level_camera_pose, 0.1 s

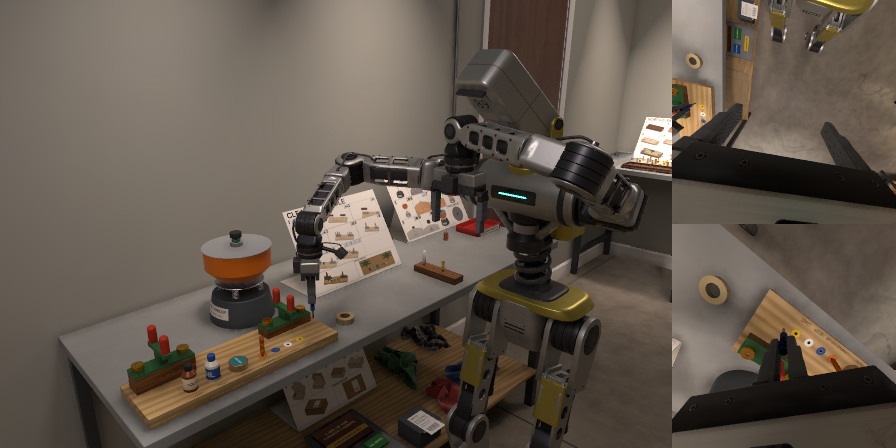R -83 630 1299, -1 100 0, 2 0 -100, 11. L 265 382 1160, 0 100 0, 66 0 -75, 110. Base. Camera 773, -1 31 95, 100 3 0
R479657575499600500502500400011 L566595540500600500566500425110 B500500500

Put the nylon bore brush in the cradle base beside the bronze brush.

R479657575499600500502500400000 B546500500
